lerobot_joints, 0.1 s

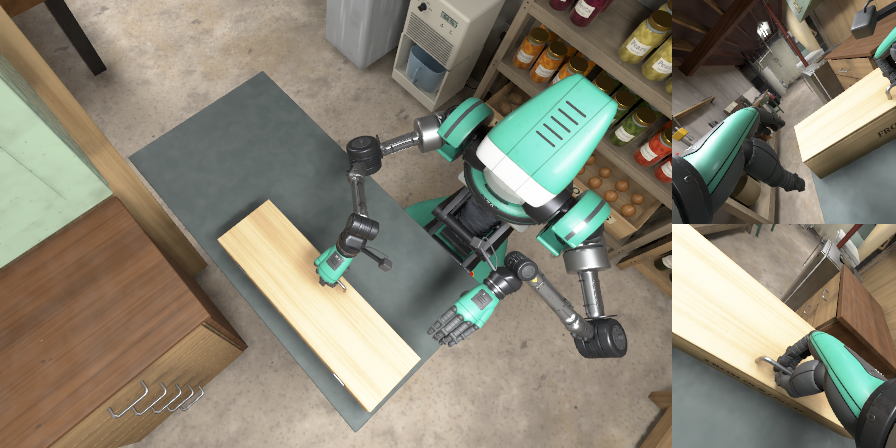R joints 96 30 -52 84 51 -95 40, 671 -140 111, -7 1 -100, 100 0 -7, 0, tips 15 39 124, 24 52 126, 5 51 124, -10 43 56, -22 42 51. L joints 99 52 -53 128 44 -89 59, 569 134 214, 47 -3 -88, -88 4 -47, 90, tips 15 5 124, 21 -99 126, 4 -99 126, -13 -98 122, -28 -99 105. Torso joints 113. Base. Camera 914 44 1264, -29 -24 -93, -73 68 5
{"right_j1.pos": 96.4, "right_j2.pos": 29.8, "right_j3.pos": -52.2, "right_j4.pos": 84.2, "right_j5.pos": 51.3, "right_j6.pos": -95.2, "right_j7.pos": 39.7, "right_grip.pos": 0, "right_thumb_x.pos": 15.0, "right_thumb_y.pos": 39.1, "right_thumb_z.pos": 123.6, "right_index_x.pos": 23.5, "right_index_y.pos": 52.1, "right_index_z.pos": 125.5, "right_middle_x.pos": 5.2, "right_middle_y.pos": 50.7, "right_middle_z.pos": 123.7, "right_ring_x.pos": -10.2, "right_ring_y.pos": 42.9, "right_ring_z.pos": 55.7, "right_little_x.pos": -22.1, "right_little_y.pos": 42.1, "right_little_z.pos": 50.7, "left_j1.pos": 99.5, "left_j2.pos": 51.6, "left_j3.pos": -52.6, "left_j4.pos": 127.7, "left_j5.pos": 44.3, "left_j6.pos": -89.1, "left_j7.pos": 59.4, "left_grip.pos": 94, "left_thumb_x.pos": 14.9, "left_thumb_y.pos": 5.5, "left_thumb_z.pos": 124.4, "left_index_x.pos": 21.2, "left_index_y.pos": -99.4, "left_index_z.pos": 126.0, "left_middle_x.pos": 3.8, "left_middle_y.pos": -99.2, "left_middle_z.pos": 125.7, "left_ring_x.pos": -12.9, "left_ring_y.pos": -98.3, "left_ring_z.pos": 121.5, "left_little_x.pos": -27.9, "left_little_y.pos": -98.7, "left_little_z.pos": 105.3, "t1.pos": 113.1, "forward.pos": 0.0, "left.pos": 0.0, "turn_left.pos": 0.0}

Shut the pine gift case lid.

{"right_j1.pos": 96.4, "right_j2.pos": 29.9, "right_j3.pos": -52.1, "right_j4.pos": 84.2, "right_j5.pos": 51.3, "right_j6.pos": -95.2, "right_j7.pos": 39.6, "right_grip.pos": 17, "right_thumb_x.pos": 15.0, "right_thumb_y.pos": 27.1, "right_thumb_z.pos": 123.6, "right_index_x.pos": 23.5, "right_index_y.pos": 66.6, "right_index_z.pos": 125.5, "right_middle_x.pos": 5.2, "right_middle_y.pos": 63.7, "right_middle_z.pos": 124.7, "right_ring_x.pos": -10.2, "right_ring_y.pos": 41.9, "right_ring_z.pos": 59.7, "right_little_x.pos": -22.1, "right_little_y.pos": 40.6, "right_little_z.pos": 53.7, "left_j1.pos": 99.5, "left_j2.pos": 51.6, "left_j3.pos": -52.6, "left_j4.pos": 127.7, "left_j5.pos": 44.3, "left_j6.pos": -89.1, "left_j7.pos": 59.4, "left_grip.pos": 100, "left_thumb_x.pos": 14.8, "left_thumb_y.pos": 12.7, "left_thumb_z.pos": 123.5, "left_index_x.pos": 21.1, "left_index_y.pos": -105.5, "left_index_z.pos": 124.2, "left_middle_x.pos": 3.8, "left_middle_y.pos": -106.7, "left_middle_z.pos": 125.5, "left_ring_x.pos": -12.9, "left_ring_y.pos": -105.7, "left_ring_z.pos": 121.6, "left_little_x.pos": -27.8, "left_little_y.pos": -103.9, "left_little_z.pos": 102.5, "t1.pos": 113.1, "forward.pos": 0.0, "left.pos": 0.0, "turn_left.pos": 0.0}
